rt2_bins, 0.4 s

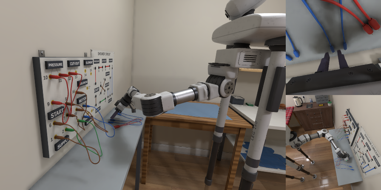R 809 -240 833, 58 -5 -81, 9 100 1, 26. Base. Camera 615 773 1247, 0 -97 -24, -100 -1 6

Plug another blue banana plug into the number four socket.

0 127 128 117 128 128 129 254 128 128 128
